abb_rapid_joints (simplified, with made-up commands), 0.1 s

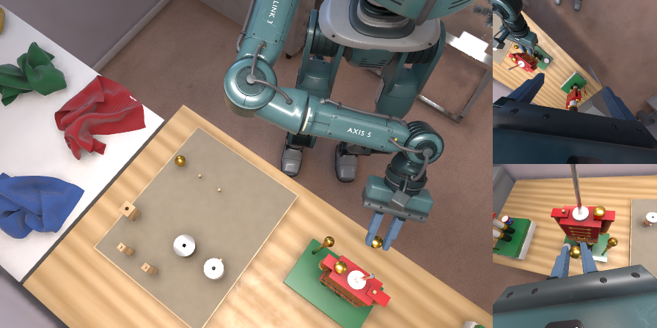R joints 78 16 -94 99 32 -88 -83, 543 -29 1005, 69 -12 -71, -17 -99 0, 22. L joints 138 24 -125 65 -47 99 -150, 513 205 1315, 0 0 -100, 0 100 0, 110. Torso joints 478. Base. Camera 686 -264 1767, -34 -4 -94, -11 99 0
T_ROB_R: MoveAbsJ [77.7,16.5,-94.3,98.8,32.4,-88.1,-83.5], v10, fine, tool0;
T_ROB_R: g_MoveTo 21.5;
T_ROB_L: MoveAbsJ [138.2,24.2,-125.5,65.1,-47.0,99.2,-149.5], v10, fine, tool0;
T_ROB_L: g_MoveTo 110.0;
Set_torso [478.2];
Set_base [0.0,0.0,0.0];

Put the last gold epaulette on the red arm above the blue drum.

T_ROB_R: MoveAbsJ [79.9,14.7,-92.3,91.0,35.0,-84.0,-88.9], v400, fine, tool0;
T_ROB_R: g_MoveTo 12.0;
Set_base [0.2,-0.1,0.0];
